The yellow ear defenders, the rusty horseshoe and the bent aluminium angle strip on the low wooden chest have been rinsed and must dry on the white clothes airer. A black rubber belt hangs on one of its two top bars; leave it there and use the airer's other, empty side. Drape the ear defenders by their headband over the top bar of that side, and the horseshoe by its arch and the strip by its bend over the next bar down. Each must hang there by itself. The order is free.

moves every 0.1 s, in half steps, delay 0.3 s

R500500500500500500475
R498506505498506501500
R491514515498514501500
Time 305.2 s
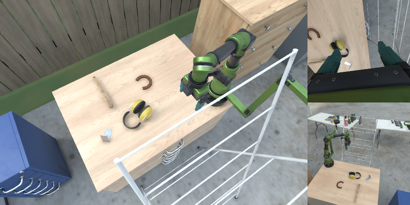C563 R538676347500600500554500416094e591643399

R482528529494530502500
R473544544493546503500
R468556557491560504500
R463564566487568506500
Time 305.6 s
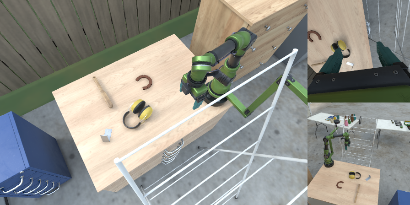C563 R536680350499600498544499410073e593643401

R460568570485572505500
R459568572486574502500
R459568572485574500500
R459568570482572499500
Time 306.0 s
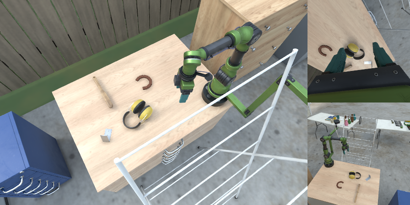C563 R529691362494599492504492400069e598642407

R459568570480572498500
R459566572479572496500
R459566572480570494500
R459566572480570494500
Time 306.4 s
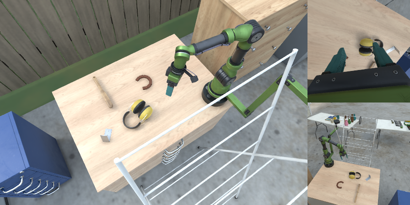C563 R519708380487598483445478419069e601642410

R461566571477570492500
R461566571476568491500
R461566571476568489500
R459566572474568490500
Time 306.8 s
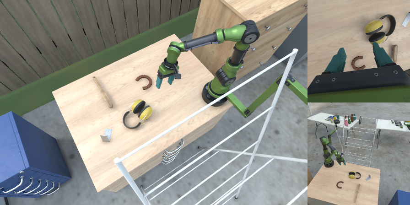C563 R511723395481595475411472463069e595642408

R459566572473568488500
R460564570472566486500
R463560566471562484500
R465554561474556485500
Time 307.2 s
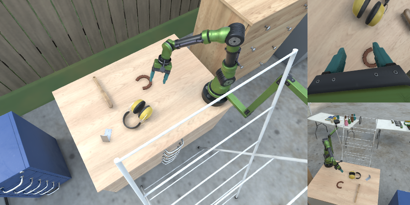C563 R502737411475591468404479517069e579645407

R473544549480542489500
R481530532486528493500
R488516518492516497500
hold
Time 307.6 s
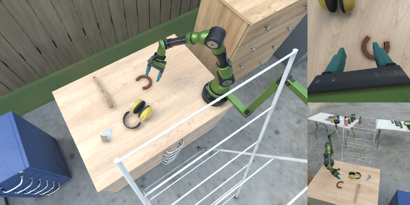C563 R495748423470588462416495554069e565650408

R498500501500502500500
hold
R499500498500500500471
R499506498
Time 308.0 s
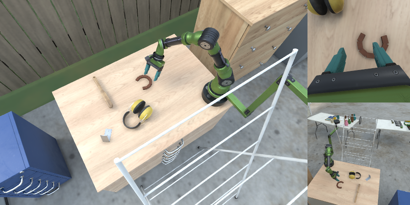C563 R493751426469587461422500563069e559654411

R498514494
R494528492
R490546487
R487556486
R487560486
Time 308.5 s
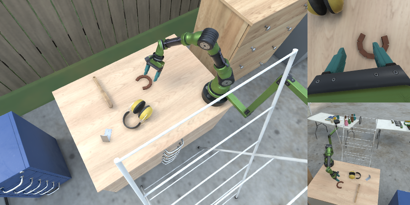C563 R493753426468586461422500563058e557655410

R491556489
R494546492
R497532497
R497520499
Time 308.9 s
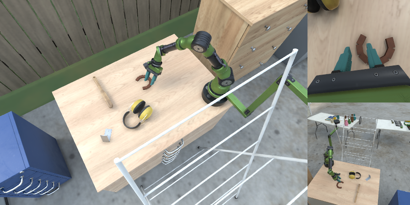C563 R490766423469586461422500563040e549661411

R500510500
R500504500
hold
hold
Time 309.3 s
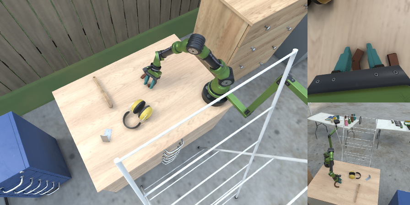C563 R490772422469586461422500563040e547663412

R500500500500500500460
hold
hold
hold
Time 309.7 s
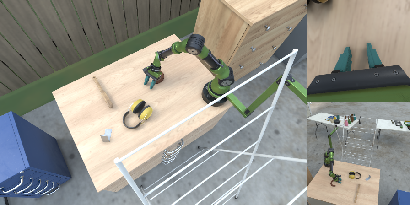C563 R490772422469586461422500563040e546664412

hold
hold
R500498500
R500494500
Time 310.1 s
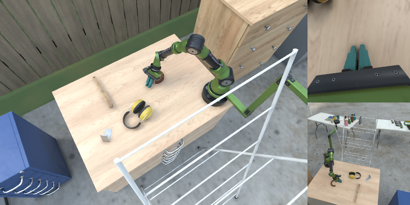C563 R490772422469586461422500563000e546664412

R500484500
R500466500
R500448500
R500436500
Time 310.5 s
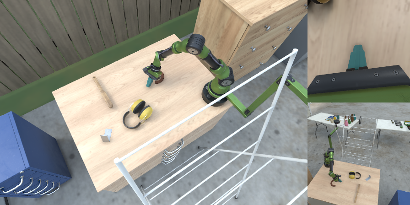C563 R490771422469586461422500563000e547663411

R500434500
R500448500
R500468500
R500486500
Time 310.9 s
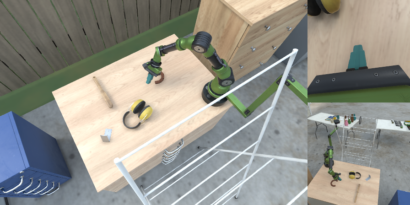C563 R490758422468586461422500563000e555657409

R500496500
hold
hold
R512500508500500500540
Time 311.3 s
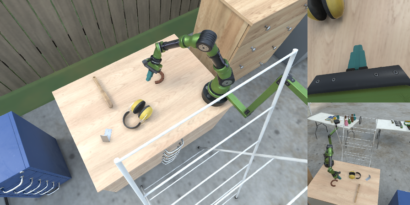C563 R490754422469587461422500563000e557655409

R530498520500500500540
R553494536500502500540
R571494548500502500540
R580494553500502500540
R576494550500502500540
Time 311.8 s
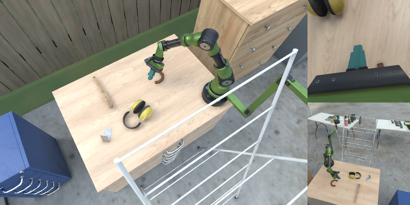C563 R496753426468587461423500563000e560653411

R559494540500502500540
R538496527499500498529
R519498514
R506500504
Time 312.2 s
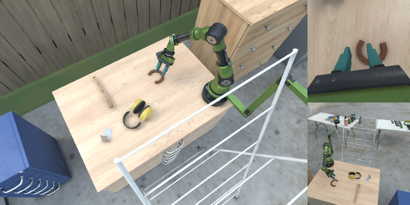C563 R510752436467586462424499565048e567650414

hold
hold
R497510497500500500470
R495520493
R492536491
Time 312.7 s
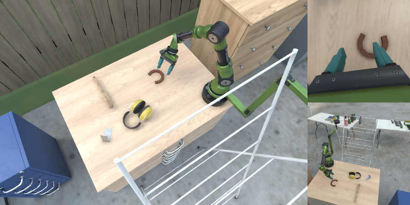C563 R514751438468586461424500564070e569649415

R488550488
R489560485
R490560487
R493552490
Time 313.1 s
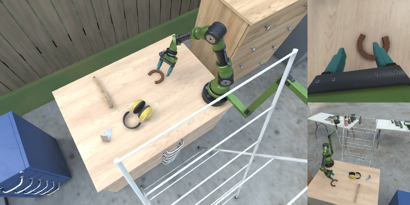C563 R513756437468586461423500564070e565651416

R496540495
R499526498
R500516500
R500508500
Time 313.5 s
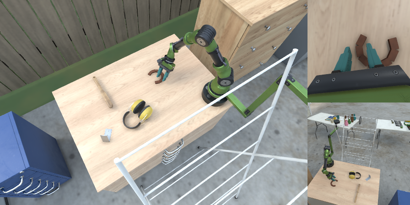C563 R511768434468586461423501564040e556657418

hold
hold
R500500500500500500460
hold
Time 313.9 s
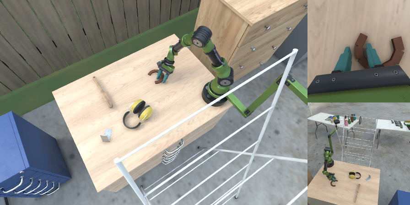C563 R511772434468586461423500564040e553659419

hold
hold
hold
hold
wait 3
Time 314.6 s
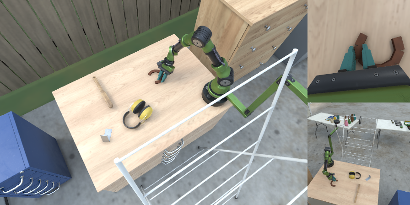C563 R511772434468586461423500564020e553659419

R500494500
R500486500
R498466501
R498448501
R498434501
R500430500
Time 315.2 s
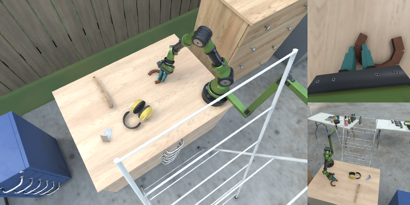C563 R511770434468586461423501564019e555657418

R501444502
R500464500
R500482500
hold
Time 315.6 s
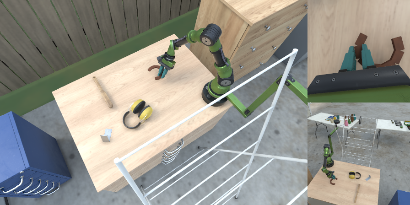C563 R511757434468586461424500564019e565651414

hold
R498498501503500501500
hold
R500498500
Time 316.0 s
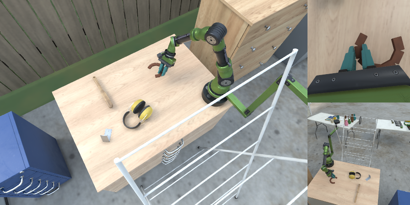C563 R511754434468586461424501564019e566650414

R501498497501498502500
R502490488502492506500
R502478475504484509500
R506462454505470517500
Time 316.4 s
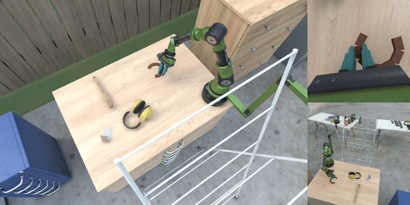C563 R511754434468587462423500564019e567650414

R506446434509458526500
R507434421512450532500
R507428412513444536500
R507426412514444537500
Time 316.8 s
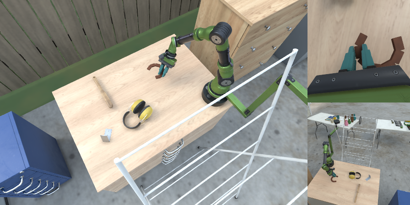C563 R511748426466585459414490550019e577646412

R508424414513444540500
R505422417514444542500
R504420418516446541500
R502418419516448543500
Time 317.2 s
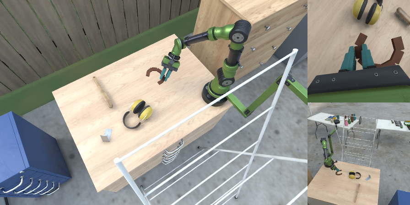C563 R513732407462580453408462511019e597642410

R501418421517450545500
R500418424515450546500
R500418426515450546500
R500418426518452547500
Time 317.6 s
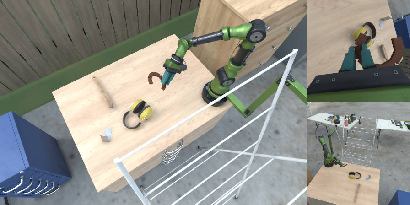C563 R514717392459574447425440474019e608643411

R500416426519454548500
R500416426518456551500
R501418423518458551500
R504418420520458550500
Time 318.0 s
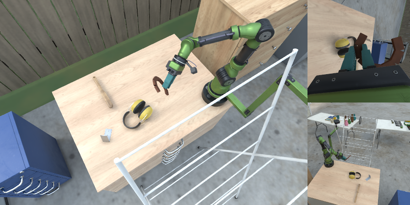C563 R514698373455566440470426440019e616644415

R508420418520460552500
R511424415520462552500
R515426409520462552500
R518430405520464550500
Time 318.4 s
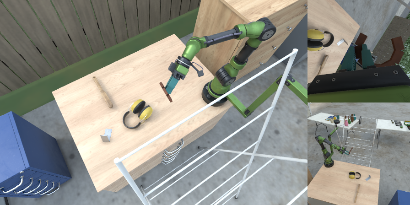C563 R514682358453559435513432428019e616645416

R523436403517468549500
R527444401516472547500
R531448400517474545500
R531456406515476539500
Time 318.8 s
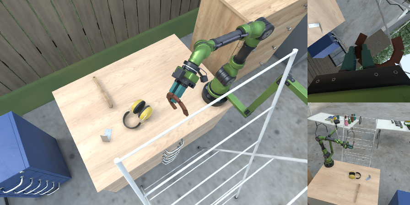C563 R518665336450551430560462430019e612644415

R528464418511482535500
R521476438507488525500
R516484461504492514500
R507492482502496506500
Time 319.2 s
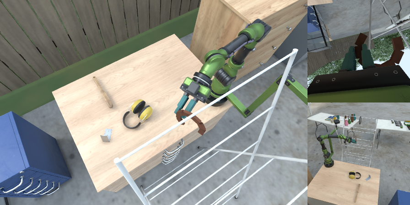C563 R524655315448544426580494440019e607643411

hold
hold
R499498503497500499500
hold
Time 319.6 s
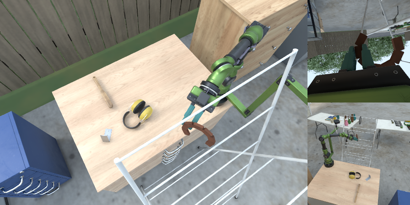C563 R527652307448542425583504444019e606643409

hold
R505502491
R512506482500500500500
R520514472501500502500
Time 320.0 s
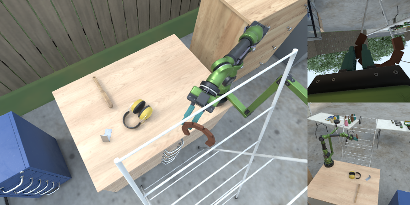C563 R527652308448541425583504444019e606643409

R528520464503500503500
R529530461509500505500
R524540465512500508500
R519548474516500511500
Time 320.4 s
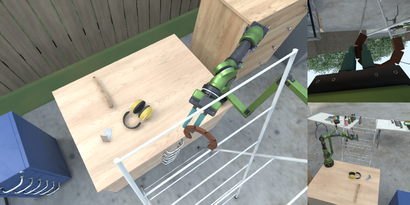C563 R529653304448541425583505444019e605643408

R514550481518500512500
R507544491517500510500
R503536497512500508500
R502524499507498506500
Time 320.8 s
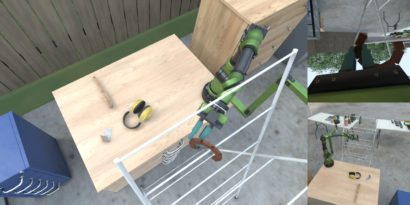C563 R534662297445545430582515445019e603642405

R502518499503498503500
R500510500
R500506500500502500517
R500502500
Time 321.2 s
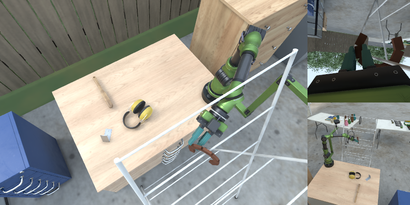C563 R535671295442548434581526448019e601642404

R500502500500500500500
R500502500
hold
hold
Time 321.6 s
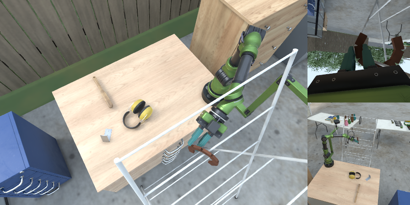C563 R535672295441548435581527447036e601642403

hold
R503500507
R507500517
R509496531
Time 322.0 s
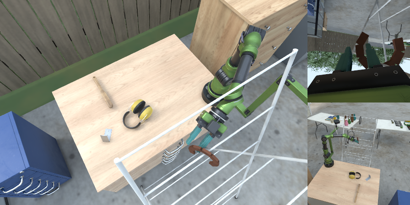C563 R535672295441548435581527447036e601642403

R507494545503500501500
R489500555509498505500
R467514556516494513520
R442532547528490520500
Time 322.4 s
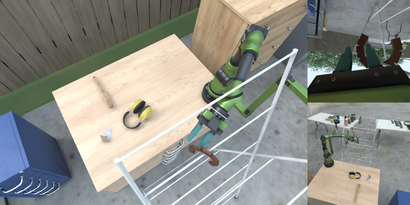C563 R536672299441548435581527447036e605643406

R422548536537486525500
R409560526545482528500
R403566523548482531500
R400566521550480530500
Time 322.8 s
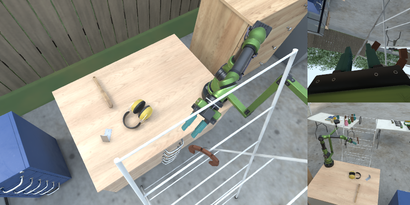C563 R530674310440551438580540455036e608643410

R400566521550478529500
R402566521551478528500
R401568523552478525500
R403566523552476523500
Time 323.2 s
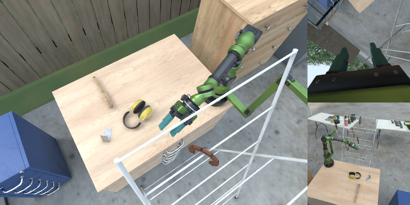C563 R507690316436558450571570490056e593643401

R403564523552476523500
R403564523553476521500
R403566523554474518500
R401566523555474517500
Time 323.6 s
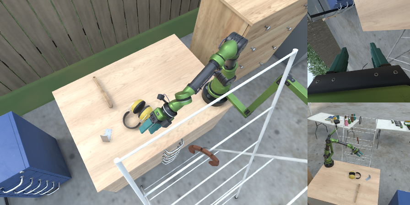C563 R488703320433563461557578526056e581646395

R401564523555472515500
R403564523554472514500
R404562524555472511500
R411558521552474508500
